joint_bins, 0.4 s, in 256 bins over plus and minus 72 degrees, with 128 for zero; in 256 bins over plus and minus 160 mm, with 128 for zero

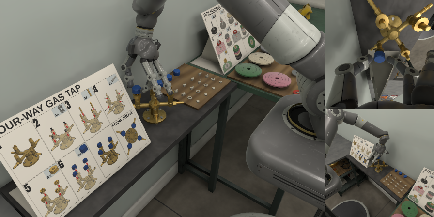R joints -26 46 -45 95 -105 -79 -19, 632 21 148, -2 30 -95, -100 -1 2, 39, tips 0 -32 176, 30 123 158, 0 30 178, -30 124 158. Torso joints 758. Base. Camera 8 666 727, 49 -62 -61, -79 -62 0

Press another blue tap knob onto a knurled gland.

129 122 125 127 126 123 137 65 128 128 128 128 129 127 128 128 128 128 128 127 128 128 128 128
